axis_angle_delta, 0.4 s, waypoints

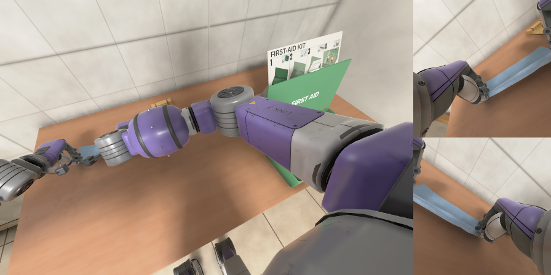R 539 85 69, 21 -3 -98, 97 -8 21, 0, tips 14 36 124, 24 47 125, 6 49 125, -10 44 55. L 551 280 68, 21 -1 -98, -98 7 -21, 0, tips 16 -35 125, 24 -47 125, 8 -48 126, -10 -43 56. Base. Head -25 55. Camera 134 -31 545, 52 -24 -82, -42 -91 0

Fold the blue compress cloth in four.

right position: -6.5 0.5 -3.8; rotation: -0.09 -1.00 0.00 11.3; thumb: 0.3 1.9 -0.7; index: -0.3 -0.8 -0.3; middle: -0.1 -0.8 -0.5; ring: 0.0 0.0 0.0
left position: -6.5 0.5 -3.7; rotation: -0.11 -0.99 0.01 11.2; thumb: 0.1 -2.3 -0.8; index: -0.4 0.8 -0.4; middle: -0.3 0.9 -0.6; ring: 0.0 0.0 0.0
head: 0.1 0.0
